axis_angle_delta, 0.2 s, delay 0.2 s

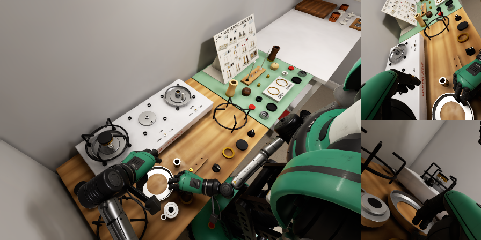R 313 252 20, 50 29 -81, 70 40 58, 10, tips 16 35 124, 23 60 125, 6 60 125, -10 41 66, -21 39 60. L 346 324 244, 0 0 -100, -35 94 0, 96, tips 15 12 123, 21 -106 124, 4 -106 125, -13 -107 122, -28 -104 102. Base. Camera 157 390 790, 40 -43 -81, -71 -71 2

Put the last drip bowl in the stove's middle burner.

right position: 0.1 -0.1 -0.1; rotation: -0.78 0.49 -0.39 0.1; gripper: 0.1; thumb: -0.1 0.4 0.1; index: 0.0 -0.6 0.0; middle: 0.0 -0.6 0.0; ring: -0.1 0.0 0.0; little: 0.0 0.0 0.0
left position: 0.0 0.0 0.0
base: 0.0 0.0 0.0
